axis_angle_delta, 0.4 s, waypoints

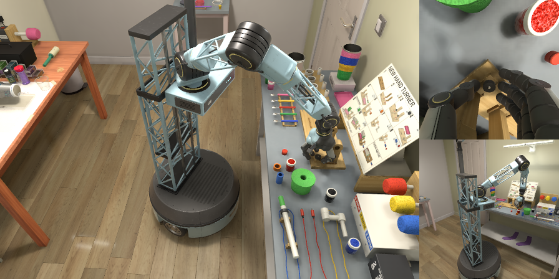R 702 10 50, 5 17 -98, -94 34 1, 37, tips 0 -31 176, 30 29 178, 0 29 178, -30 28 178. Base. Camera 743 -1064 1132, -35 62 -70, 88 47 -3

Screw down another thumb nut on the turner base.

position: -0.1 0.0 0.0; rotation: 0.14 0.02 -0.99 0.1; gripper: 2.6; thumb: 0.0 0.2 0.0; index: 0.0 -0.8 0.0; middle: 0.0 -0.9 -0.1; ring: 0.0 -0.7 0.0
base: 0.0 0.0 0.0
